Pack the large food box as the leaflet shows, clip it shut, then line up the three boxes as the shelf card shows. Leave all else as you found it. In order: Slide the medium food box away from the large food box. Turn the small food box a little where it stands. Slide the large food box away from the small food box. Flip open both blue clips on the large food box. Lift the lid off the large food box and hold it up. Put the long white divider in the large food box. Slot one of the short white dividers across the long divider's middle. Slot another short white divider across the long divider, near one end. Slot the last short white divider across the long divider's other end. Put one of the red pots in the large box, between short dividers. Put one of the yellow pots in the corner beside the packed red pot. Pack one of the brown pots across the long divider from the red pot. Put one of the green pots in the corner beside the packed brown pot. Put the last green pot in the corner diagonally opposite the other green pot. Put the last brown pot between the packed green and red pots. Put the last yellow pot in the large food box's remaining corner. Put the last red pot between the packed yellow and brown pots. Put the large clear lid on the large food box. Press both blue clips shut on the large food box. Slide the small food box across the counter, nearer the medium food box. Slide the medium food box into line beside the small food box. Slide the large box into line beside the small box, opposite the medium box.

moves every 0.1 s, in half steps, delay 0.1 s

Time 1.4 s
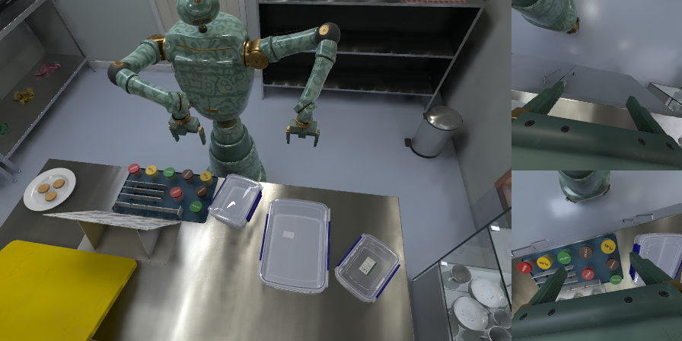C555 R419737459500600500598500480110e359676498 L539762470500600500598500479110e564665524

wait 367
L501500496497500500500
L504500490493502499500
L508500483490502499500
R500498503 L511498474486504497500
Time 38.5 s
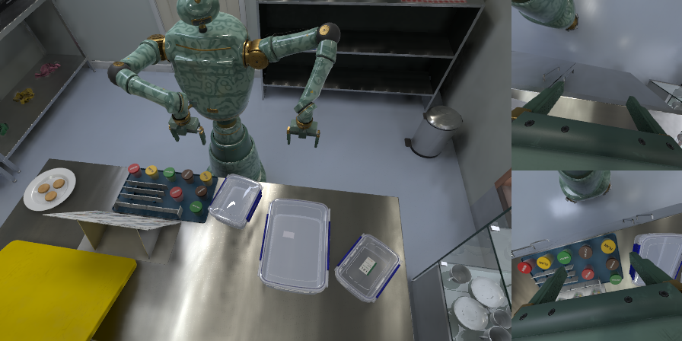C555 R419737459500600501598500480110e359676498 L539762468500600497598499478110e564665524

L515498467482506496500
L517498460477506497500e511518514
L518496453473506496500e513522515
L518492445469510494500e511520514
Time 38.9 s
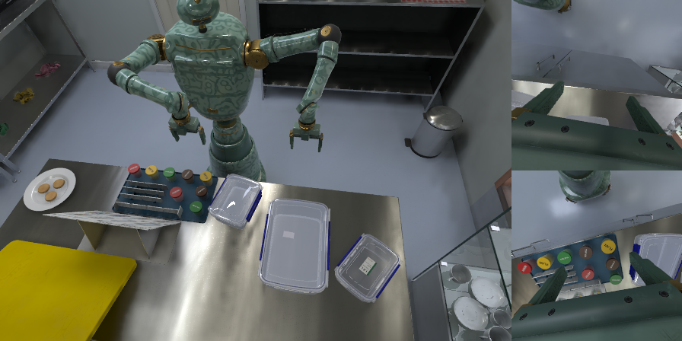C555 R419737459500600501598500480110e359676498 L543762460501598482597494475110e566668526

L517488441466512495500e511522514
L512484436463514495500e511526511
L510478433462518493500e511528511
L504474431459520493500e511532511
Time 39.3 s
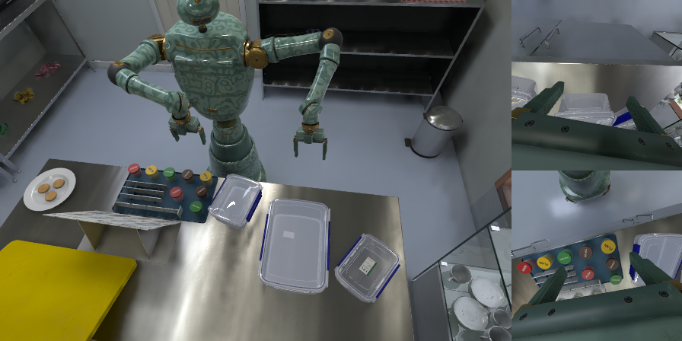C555 R419737459500600501598500480110e359676498 L546759446502590456593483468110e568673528

L495470428458524492500e510534507
L486462429455528492500e509536506
L476458431455532492500e508540503
L464454437455536489500
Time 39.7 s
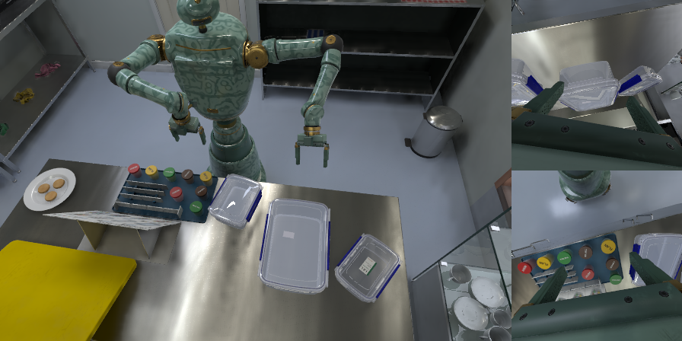C555 R419737459500600501598500480110e359676498 L544752431495572430585466459110e570681530

L452452444453538488500
L438454449455542486500
L426454458457548483500
L415456469459550482500
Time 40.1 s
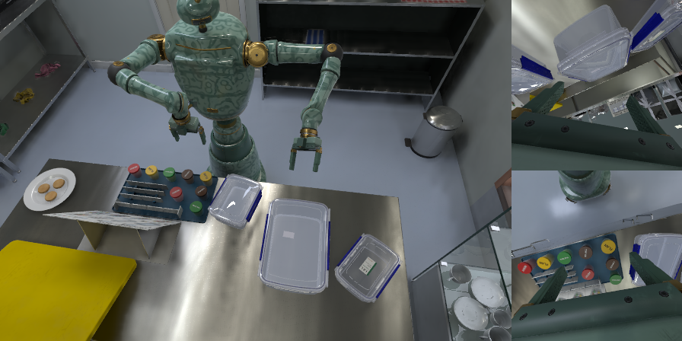C555 R419737459500600501598500480110e359676498 L532742419476546415566443451110e571689528

L407460481460552480500
L402466491462554476500
L398476501466556472500
L400486510469556469500
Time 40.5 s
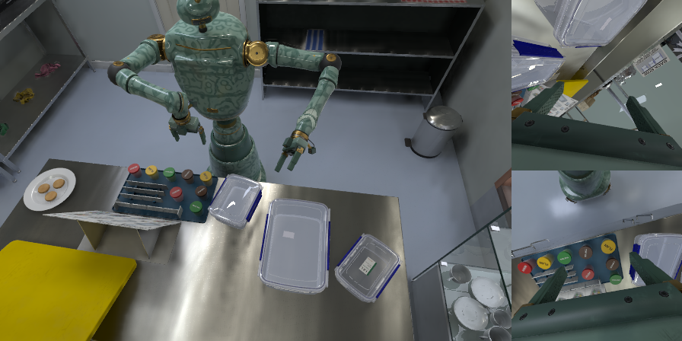C555 R419737459500600501598500480110e359676498 L511735416447528419533420451110e570698524

L404498517470556465500
L411510522473556462500e484514459
L421518526476554456500
L434524524477550452500
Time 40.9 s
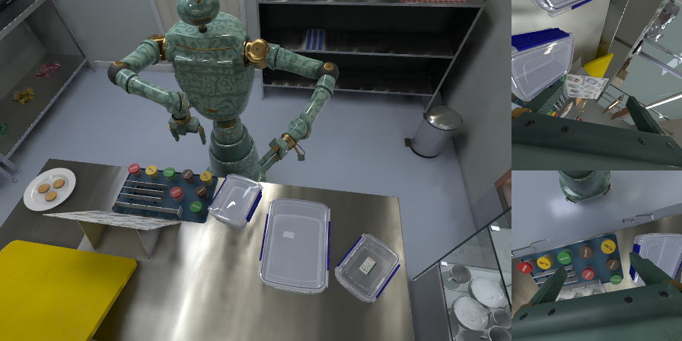C555 R419737459500600501598500480110e359676498 L491735420425530441490407466110e567703515

L451534521480546452500
L465538516481542451500
L480538509483538449500
L494534500483532446500
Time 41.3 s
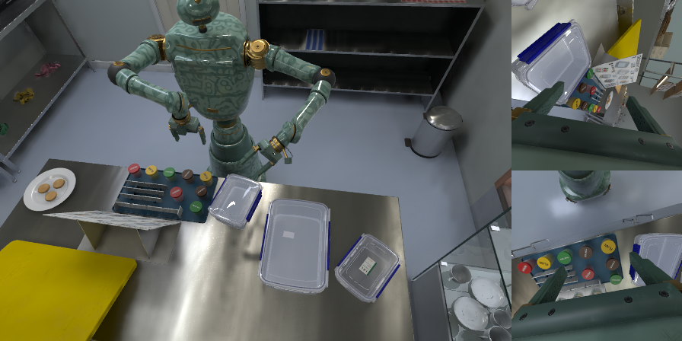C555 R419737459500600500598500480110e359676498 L481743424423551461448415492110e562703507

L506530494483528446500e480480466
L515524487484522448500
L523516480484518451500
L527510476484514453500
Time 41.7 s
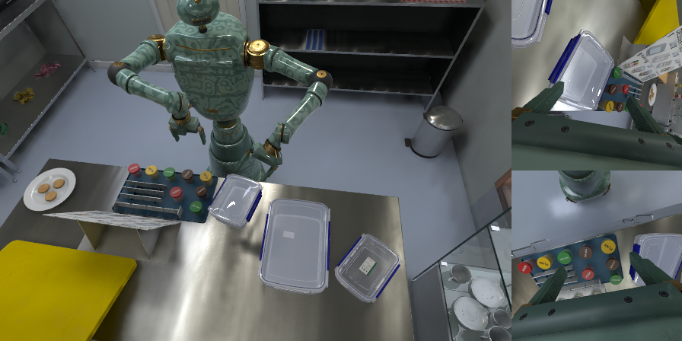C555 R419737459500600501598500480110e359676498 L482750422441574466419443516110e558700499

L532502473486510455500
L534496472487506459500
L531490472487504465500
L528486474489504469500
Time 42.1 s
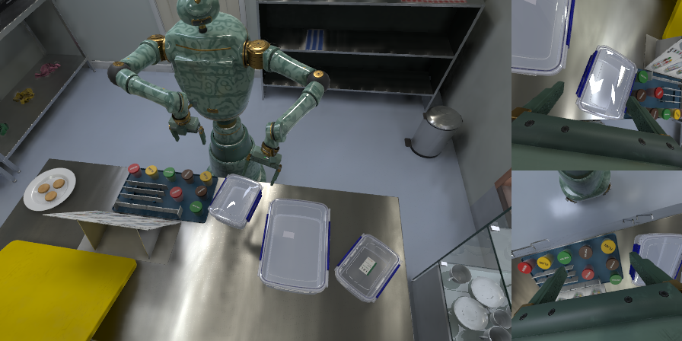C555 R419737459500600501598500480110e359676498 L489750416465585461407474527110e554696494

L527486479490502473500
L524486481491500477500
L518486484493500482500
L511488489493500487500
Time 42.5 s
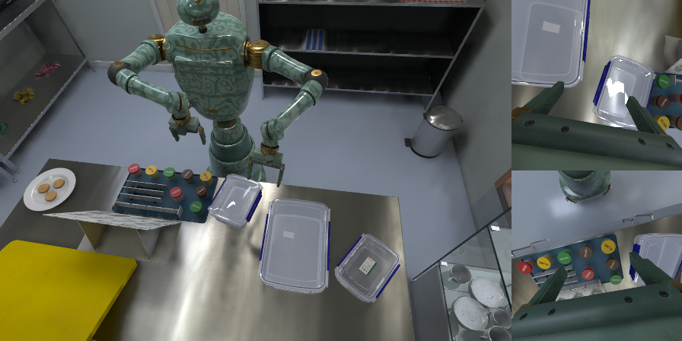C555 R419737459500600501598500480110e359676498 L495747411481587455405495529110e552693492

L506494494496500493500
L503498500
hold
hold
hold
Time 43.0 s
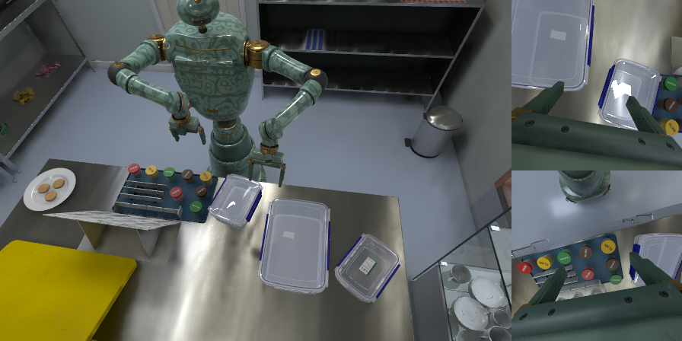C555 R419737459500600501598500480110e359676498 L496746409485587452404500530110e551692491

hold
hold
L499498501
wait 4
R486512509500536500497
R472526517500572500494
R465532519500582500500
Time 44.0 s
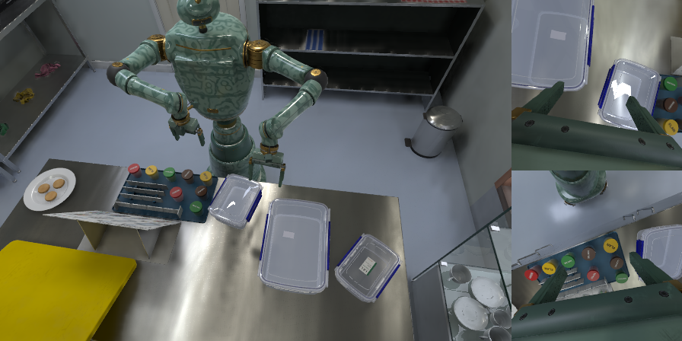C555 R417739460500600500592500461110e357677498 L496746409485587452404500530110e551692491

R466530517500582500500
R469528520500582500500
R469524520500582500500
R469520520500582500494
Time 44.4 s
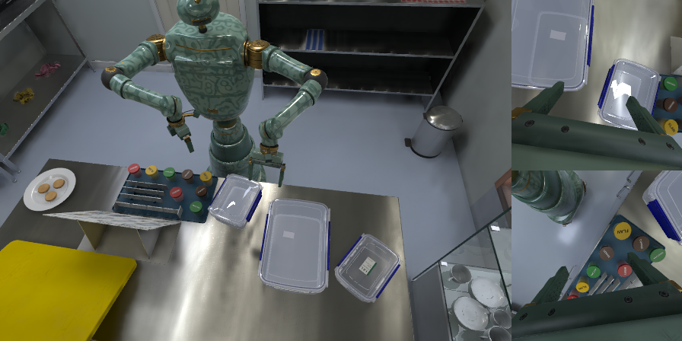C555 R410746464500600500551500414104e348682499 L496746409485587452405500530110e551692491

R469518520500582500500e468532510
R468514519500582500500e463528514
R468510519500582500500e465524516
R469506520500582500500e468520516
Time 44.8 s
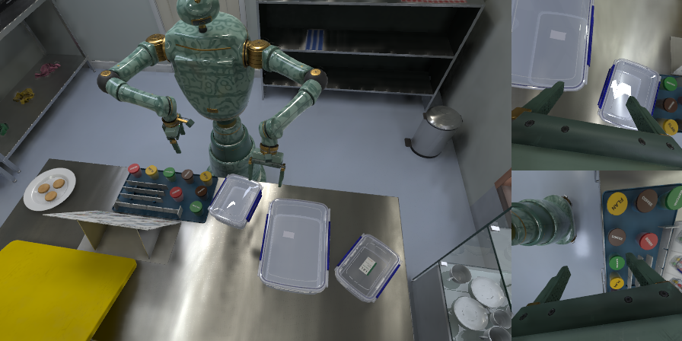C555 R403750468500600500489500401098e340688502 L496746409485587452405500530110e551692491

R469504520500582500500
R466504520500582500500
R462504521500582500500
R459508524501582499500
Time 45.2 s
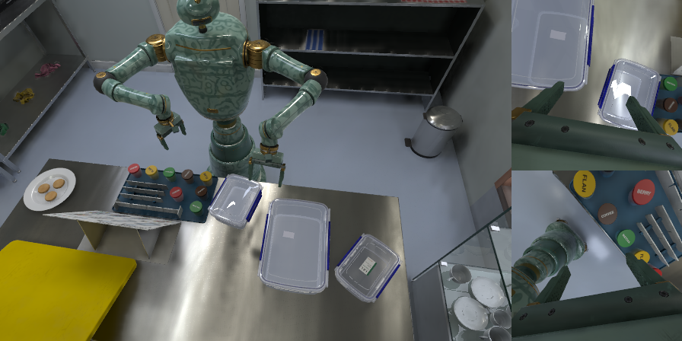C555 R396751473500600499432500427098e333693506 L496746409485587452405500530110e551692491

R455514529500582500500
R448522533501582501500
R442528533500582500500
R439532536500582500500
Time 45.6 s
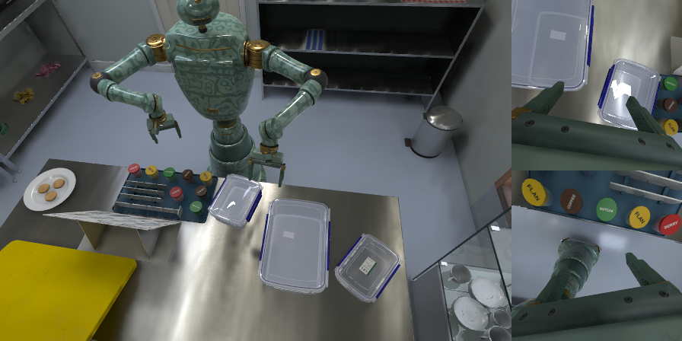C555 R385755479500600500402500482098e323698514 L496746409485587452405500530110e551692491

R439532536501576499500
R463520523500548500500
R489506509
hold
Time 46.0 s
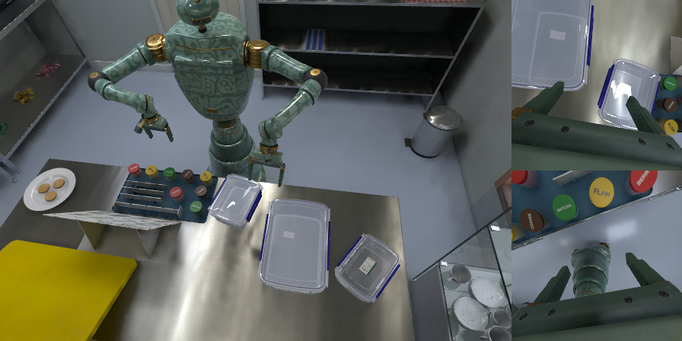C555 R375760485500600499404501527098e314705525 L496746409485587452404500530110e551692491

hold
hold
B501501500
B503506501
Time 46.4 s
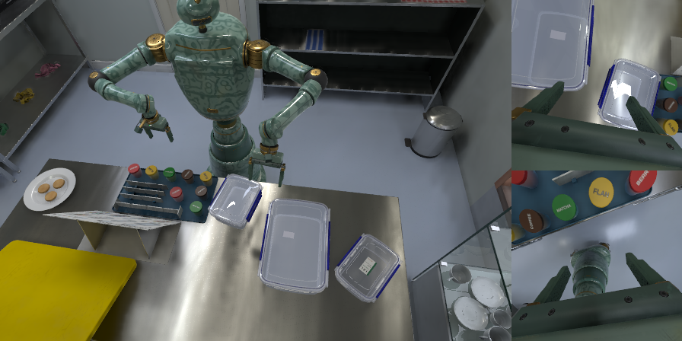C555 R375760485500600500404500526098e314705525 L496746409485587452404500530110e551692491

B506513503
B509521504
B513529505
B516535507
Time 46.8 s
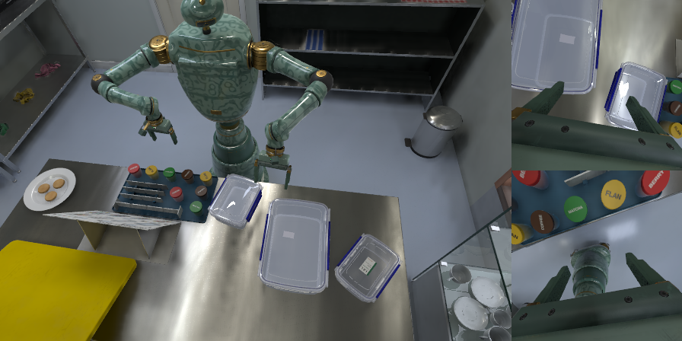C555 R382760480500600499403500525098e320705520 L504746405486587452404500529110e556692488

B519541508
L503500500 B521546508
B523551509
B524553510
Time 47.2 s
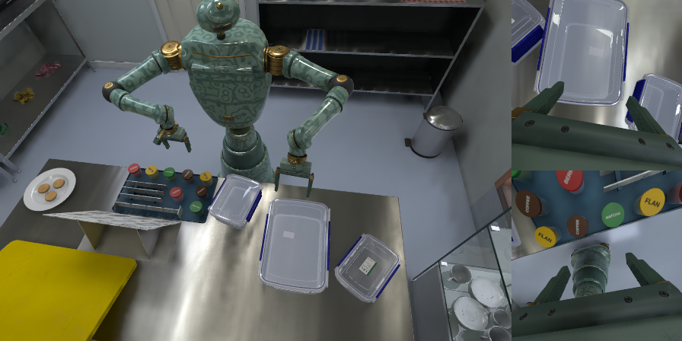C555 R401760466500600500403500523098e337705506 L525746395487587452404500526110e574692479

B525555511
B526556511
B526557511
B525555510
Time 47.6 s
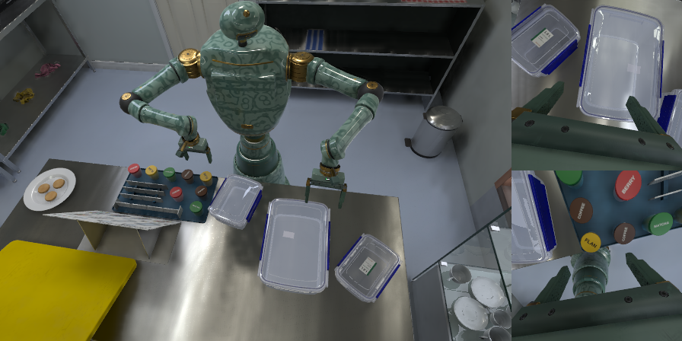C555 R427760449500600500402500520098e361705487 L553746381488587451403500523110e599692468

B523552510
B521548509
B520545508
B518538507
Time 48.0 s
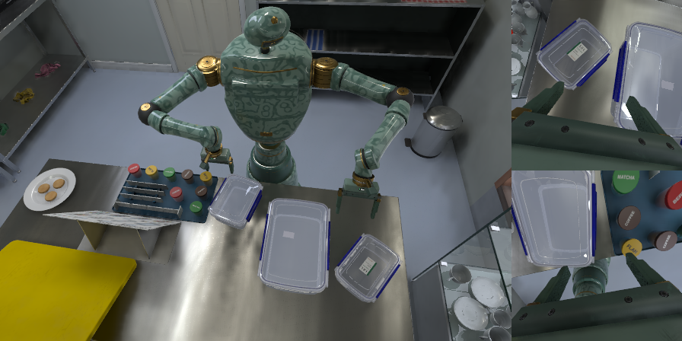C555 R451760434500600500401500517098e384705469 L579746370490587451402500520110e623692458

B515532506
B512525505
B508517503
B504510502
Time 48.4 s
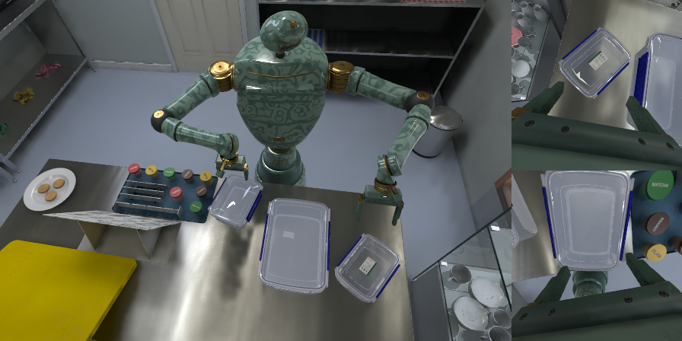C555 R465760426500600500401500515098e399705459 L594746364490587451402500519110e638692452

hold
hold
hold
hold
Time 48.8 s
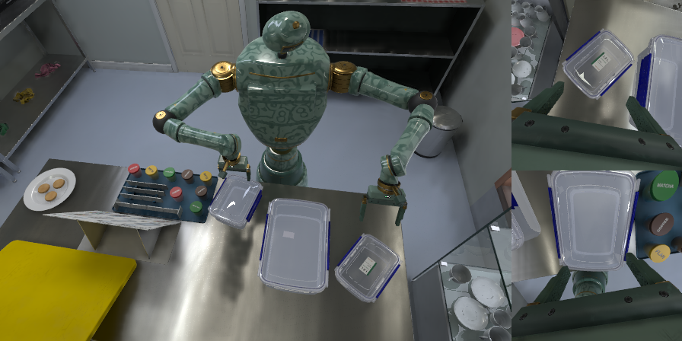C555 R466760425500600500401500515098e402704457 L595746364491587451402500518110e640692451

hold
hold
hold
hold
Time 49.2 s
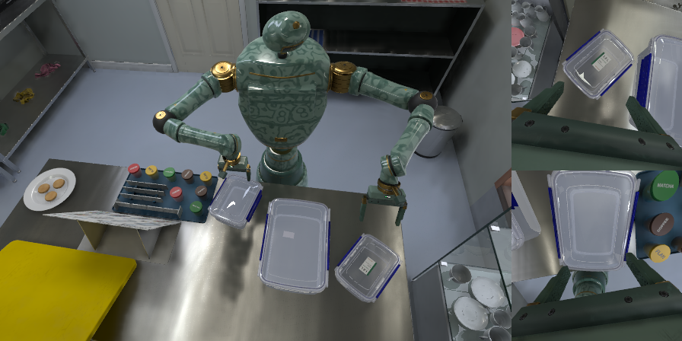C555 R466760425500600500401500515098e402705457 L596746364491587451402500518110e640692451

R508536497
R516572496
R511576497500498500500
R506564497500498500500
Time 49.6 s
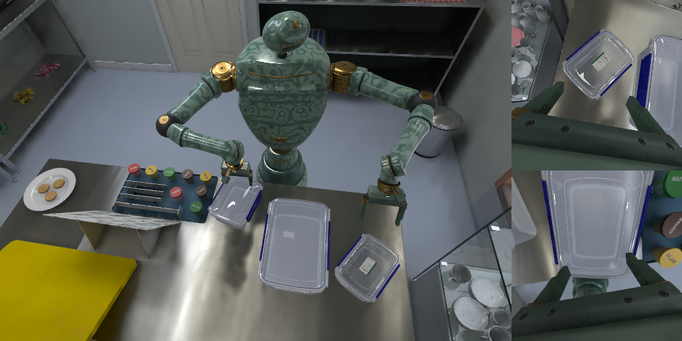C555 R468770424500600500401500515098e403709456 L596746364491587451402500518110e640692451

R503552500
R501538501
R500520503
R499516501500498500500
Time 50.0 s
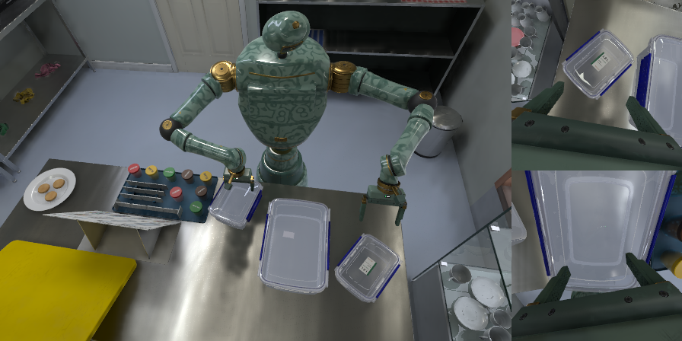C555 R469779424500600500401500514098e405715456 L595746364491587451402500518110e640692451

R493516504500486500500
R487516507500472500500
R483516506500466500500
R480516506500466500500
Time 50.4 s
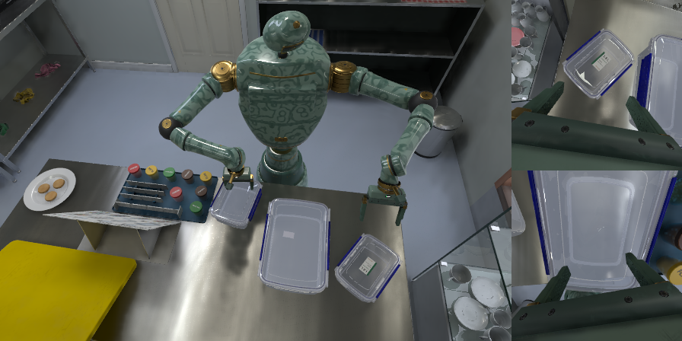C555 R468779425500600499400500502098e404714457 L596746364491587451402500518110e640692451

R484516504500476500500
hold
hold
hold
hold
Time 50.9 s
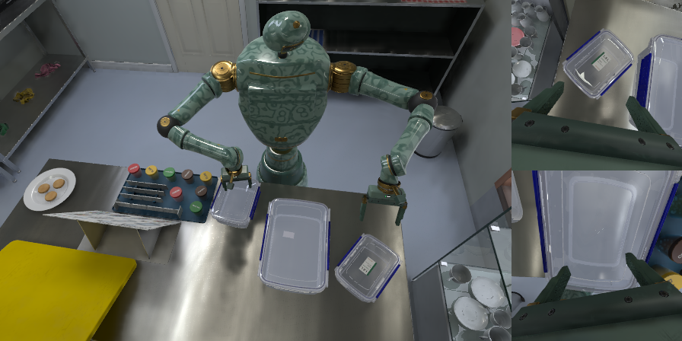C555 R466779425500600499400500490097e402713458 L596746364491587451402500518110e640692451

hold
hold
hold
hold
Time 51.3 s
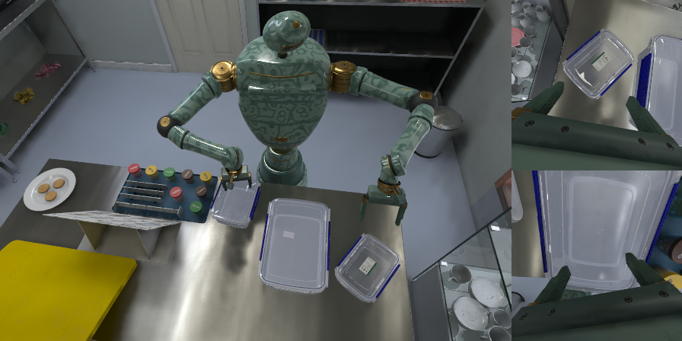C555 R466779425500600499400500490097e402713458 L596746364491587451402500518110e640692451

hold
hold
R491516494500488500500
R489516486497480500500
R487516470494482500500
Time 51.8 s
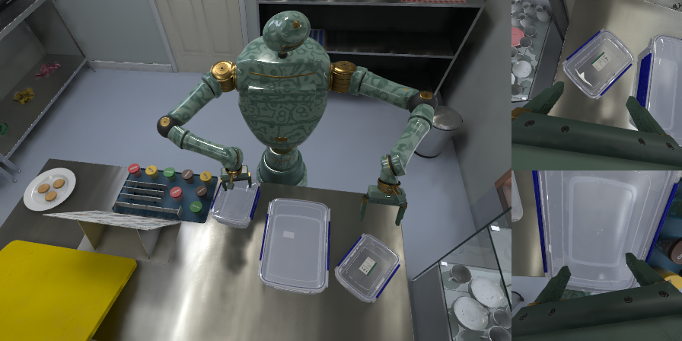C555 R466779425500600499401500488097e402712458 L596746364491587451402500518110e640692451

R488516455493490499500
R490516445492496497500
R488516441492498497500
R488514432490500496500
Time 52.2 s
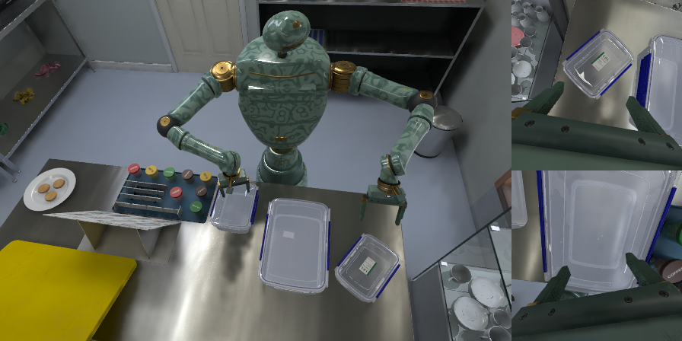C555 R464779417500600494402499480098e403712457 L596746364491586451402500518110e640692451

R487514425487500496500
R485514421487498496500
R484514419487498496500
R480514418486500494500
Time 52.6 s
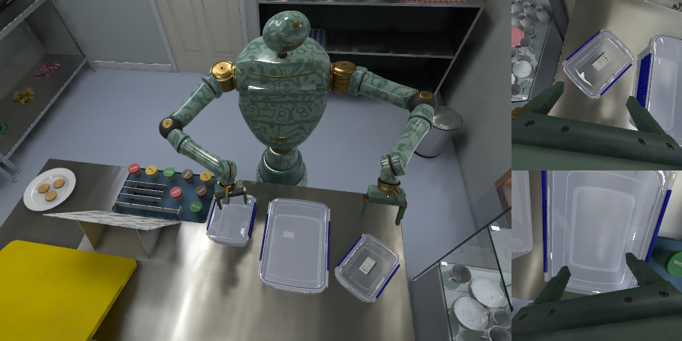C555 R461779401502599486402499480098e406712454 L596746364491586451402500518110e640692451

R476514417486500494500
R471516421487500496500
R469516424489500494500
R460516427489500494500
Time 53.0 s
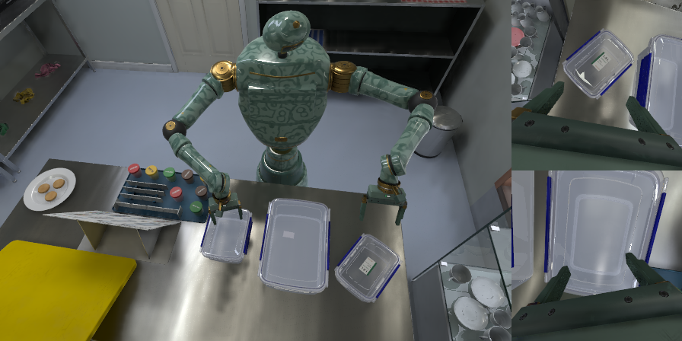C555 R456779383503597476402499480098e410713451 L596746364491586451402500518110e640692451

R456516431487500493500
R453516439489500494500
R453516451491500494500
R455516458494500494500
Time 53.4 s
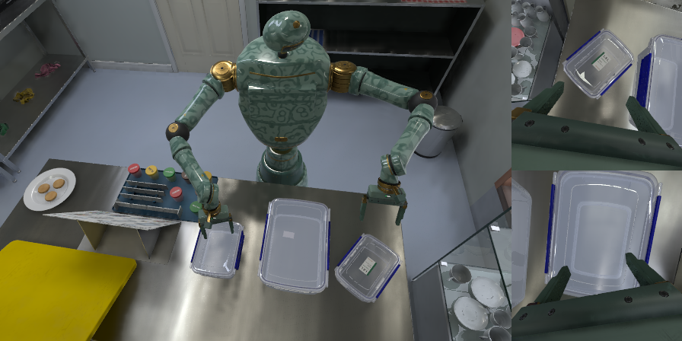C555 R448779369505595468402498480097e413714450 L596746364491586451402500518110e640692451

R456516465496500496500
R457516469
R459516473499500496500
R473516485
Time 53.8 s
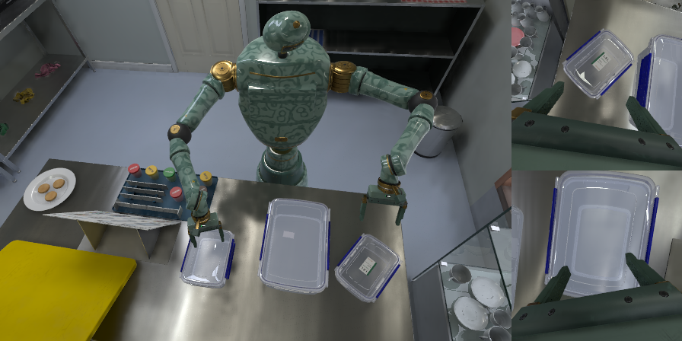C555 R439779361506593464402498480097e415715448 L596746364491586451402500518110e640692451

hold
hold
hold
hold
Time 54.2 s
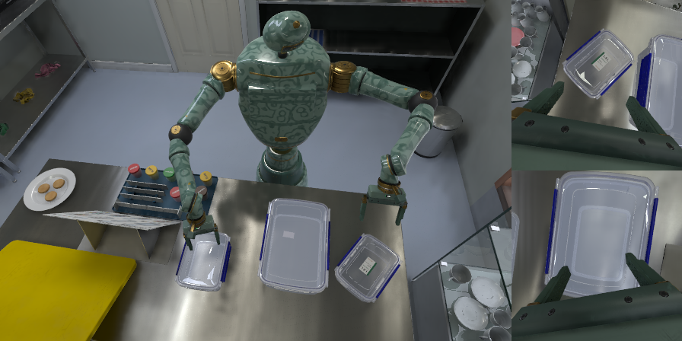C555 R436779359506593463402498480097e415715448 L596746364491586451402500518110e640692451

hold
R497492506 L500520475500500500496
R497464511 L503540449500500500492
R503430517 L503544443
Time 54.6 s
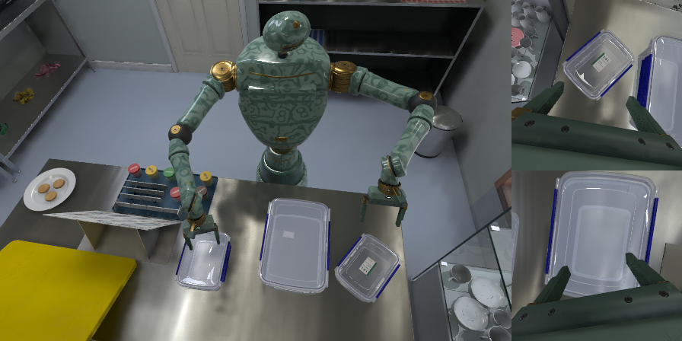C555 R435778359506593463402499480098e414715448 L596748362490587451402500518108e639693450

R504410527 L505544446499498499496
R504402530 L507544448
R504410527 L504540450
R503448517 L501524467
